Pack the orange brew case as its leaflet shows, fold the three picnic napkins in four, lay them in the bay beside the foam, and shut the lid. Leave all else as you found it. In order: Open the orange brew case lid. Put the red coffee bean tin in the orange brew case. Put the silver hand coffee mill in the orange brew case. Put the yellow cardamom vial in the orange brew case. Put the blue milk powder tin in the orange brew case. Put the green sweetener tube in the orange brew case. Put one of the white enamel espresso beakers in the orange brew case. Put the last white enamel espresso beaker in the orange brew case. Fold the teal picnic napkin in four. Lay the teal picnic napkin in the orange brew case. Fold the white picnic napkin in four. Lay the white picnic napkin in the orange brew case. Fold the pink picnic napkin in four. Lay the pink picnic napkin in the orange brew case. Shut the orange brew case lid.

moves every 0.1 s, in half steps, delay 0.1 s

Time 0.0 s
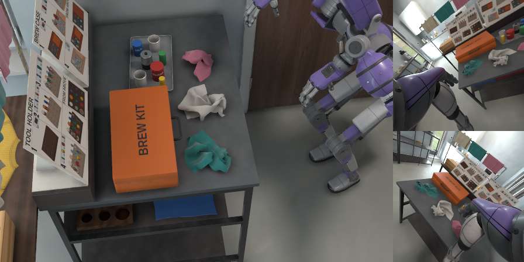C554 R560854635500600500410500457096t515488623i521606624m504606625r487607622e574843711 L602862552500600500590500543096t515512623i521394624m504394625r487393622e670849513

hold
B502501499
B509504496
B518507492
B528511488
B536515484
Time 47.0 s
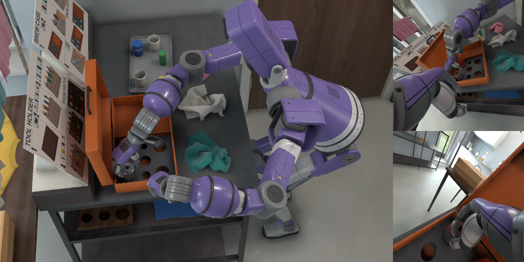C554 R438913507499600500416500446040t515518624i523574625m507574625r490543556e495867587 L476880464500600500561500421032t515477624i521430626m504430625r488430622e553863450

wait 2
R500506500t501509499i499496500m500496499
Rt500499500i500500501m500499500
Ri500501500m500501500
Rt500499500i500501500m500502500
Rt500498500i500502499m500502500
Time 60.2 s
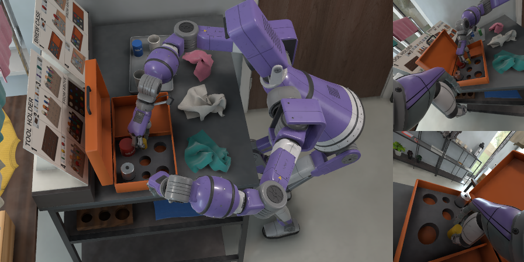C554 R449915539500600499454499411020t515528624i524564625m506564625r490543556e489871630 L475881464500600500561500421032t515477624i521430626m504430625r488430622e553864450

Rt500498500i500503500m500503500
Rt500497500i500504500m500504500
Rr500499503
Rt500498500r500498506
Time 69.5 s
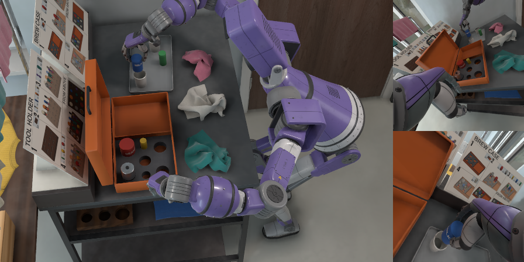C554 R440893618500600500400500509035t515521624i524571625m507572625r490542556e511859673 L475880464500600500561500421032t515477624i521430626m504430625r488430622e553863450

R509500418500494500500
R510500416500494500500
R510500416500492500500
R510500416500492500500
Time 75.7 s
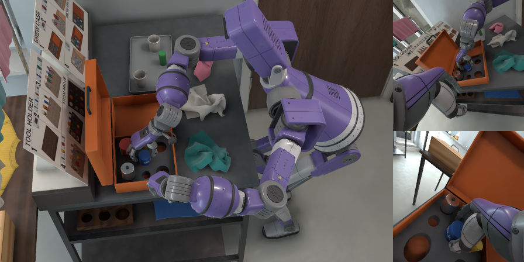C554 R451915523501600500402500482049t515515624i524578625m507579625r490540566e490864603 L475881464500600500561500421032t515477624i521430626m504430625r488430622e553863450

R501460501
R502442504
R503436511t500503500i500498500m500498500
R502448530t500504500
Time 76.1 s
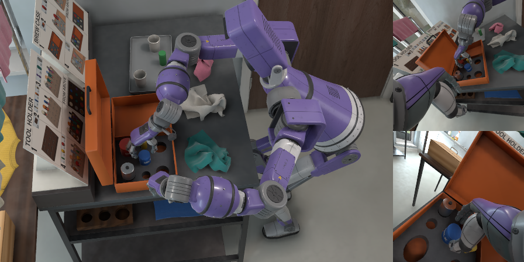C554 R452906524500600499402500482049t515515624i524578625m507579625r490540566e491858604 L475881464500600500561500421032t515477624i521430626m504430625r488430622e553863450

R503468547t500502500
R500476558t500504500i499498500m500498500
R501480561t500499500i500499500m500499500
R502488568t500499500
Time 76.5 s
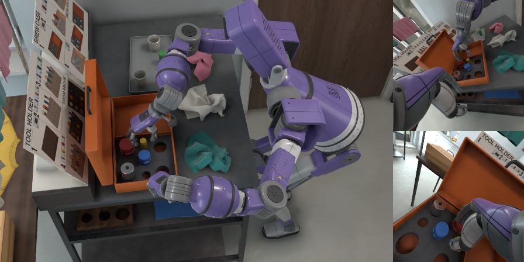C554 R452899534500600499402500482042t515518624i524576625m507576625r490540566e490855615 L475881464500600500561500421032t515477624i521430626m504430625r488430622e553863450

R505496576501502501500t500499500i500501500
R507500583
R508502582
R508502585
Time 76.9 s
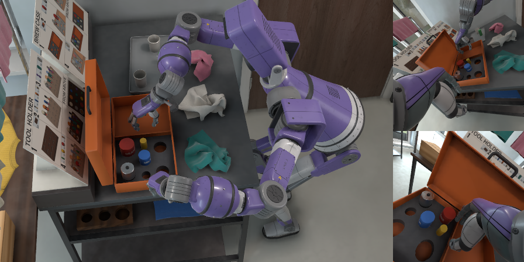C554 R453898549499600500402499482044t515517624i524576625m507576625r490540566e491855631 L475881464500600500561500421032t515477624i521430626m504430625r488430622e553863450

R508502582e518500577
R508502585500502497500e524498577
R508500582
R507502583501502499500
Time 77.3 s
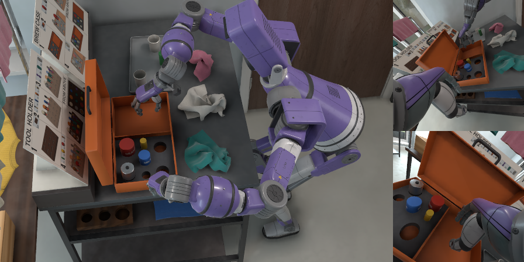C554 R455898567500600499401500483044t515517624i524577625m507576625r490540566e495856648 L476881464500600500561500421032t515477624i521430626m504430625r488430622e553863450

R507498583
R507500583
R508502585
R507502583501502499500
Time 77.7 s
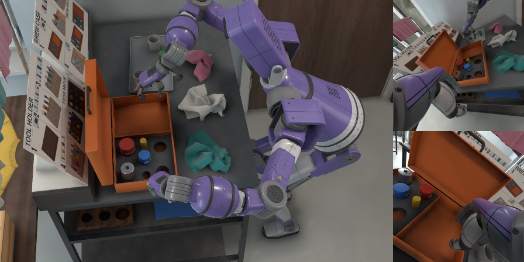C554 R456898584500600500401500484044t515517624i524577625m507576625r490540566e503858663 L475880464500600500561500421032t515477624i521430626m504430625r488430622e553863450

R507502583
R507500580
R508502585500502500500e557510559
R508502585e561510557
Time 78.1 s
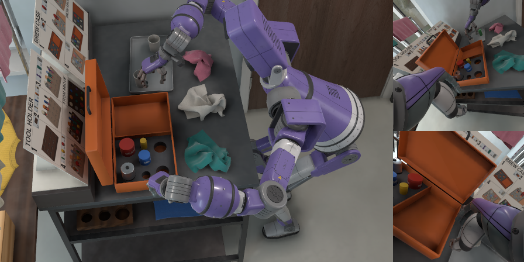C554 R458899601500600500401500485044t515517624i524577625m507576625r490540566e513861675 L475881464500600500561500421032t515477624i521430626m504430625r488430622e553863450

R508500585
R507500580
R507500580500502500500
R508502582
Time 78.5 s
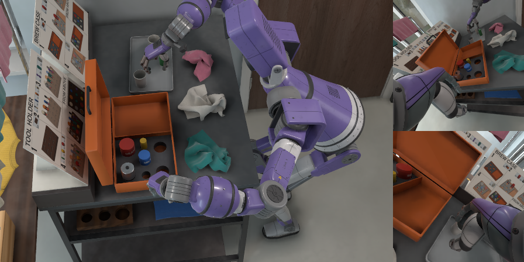C554 R459899618500600500401500485044t515517624i524577625m507576625r490540566e526864686 L475881464500600500561500421032t515477624i521430626m504430625r488430622e553863450

R508502585
R508502585
R508504582501502499500
R507514569
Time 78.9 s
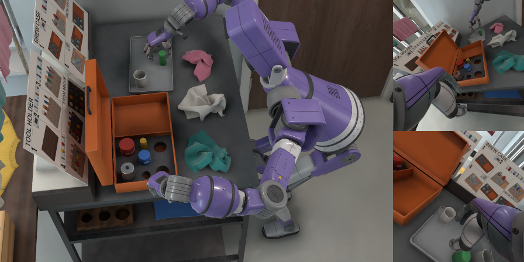C554 R461899636500600500401500486044t515517624i524577625m507576625r490540566e539868692 L475881464500600500561500421032t515477624i521430626m504430625r488430622e553863450

R503526555
R504536548
R503538544
R501544528
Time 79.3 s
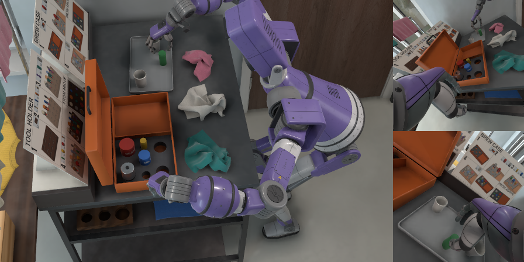C554 R462905647500600500401500487044t515517624i524577625m507576625r490540566e547870695 L475881464500600500561500421032t515477624i521430626m504430625r488430622e553863450

R500546511
R501540501
R501526499
hold
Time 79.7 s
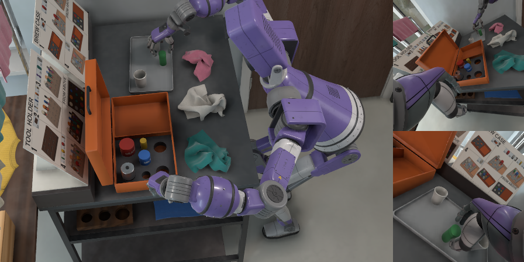C554 R462913650500600500401500487044t515517624i524577625m507576625r490540566e548871695 L475881464500600500561500421032t515477624i521430626m504430625r488430622e553863450

hold
hold
Rt500505500i500495500m500495500
hold
Rm500495500
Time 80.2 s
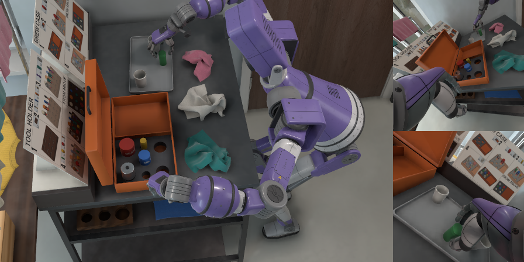C554 R462914650500600500401500487039t515519624i524574625m507574625r490540566e548871695 L475881464500600500561500421032t515477624i521430626m504430625r488430622e553863450

Rt500504500i500496500m500495500
Ri500496500m500495500
Rt500504500i500496500m500495500
Rt500504500i500496500m500495500
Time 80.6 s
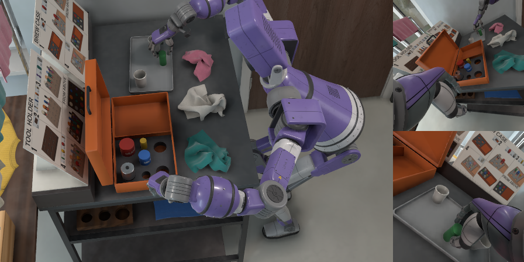C554 R462914650500600500401500487029t515524624i524569625m507567625r490540566e548871695 L475881464500600500561500421032t515477624i521430626m504430625r488430622e553863450

Rt500504500i500496500m500495500
R500502500t500499500i500496500m499500500
Ri500495500
Rt500506499i500499500m500497499
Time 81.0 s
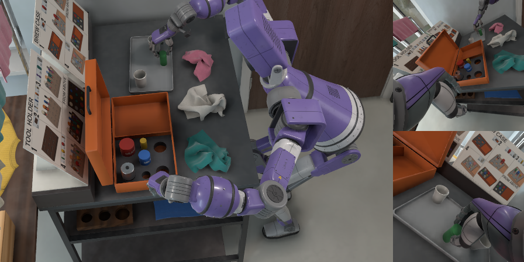C554 R462914649500600500401500487026t515524625i524565625m506566626r490540566e548871695 L475881464500600500561500421032t515477624i521430626m504430625r488430622e553863450

Rt501512497i499498499m500494498r500500498
Rt501512498r500500497
Ri499497499
Rt500511498i500496499m500494498r500500497
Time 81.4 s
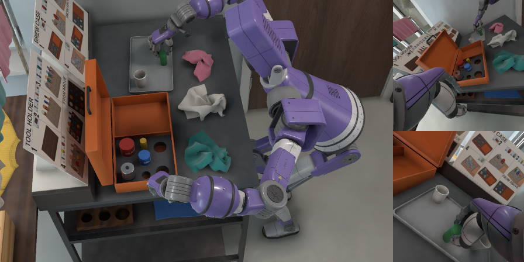C554 R462914650500600500401500487024t515526624i523566625m506565625r490540563e548871695 L475881464500600500561500421032t515477624i521430626m504430625r488430622e553863450

Rr500500497
Ri500495499
Rr500500497
Rt501512497
